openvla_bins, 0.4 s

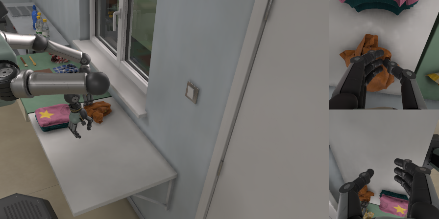R -434 112 1700, 6 76 64, -80 42 -43, 47, tips 0 -34 145, 23 32 147, 0 31 147, -23 32 147. L -523 -43 2153, -7 87 49, -53 -45 72, 0, tips 0 6 144, 23 -9 146, 0 -10 146, -23 -9 147. Base. Camera 2049, 12 -82 -55

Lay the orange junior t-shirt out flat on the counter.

128 128 127 128 129 129 96 128 128 128 128 128 128 128 128 128 128 128 128 130 123 124 130 132 129 0 128 128 128 128 128 128 128 128 128 128 128 128 128 128 128
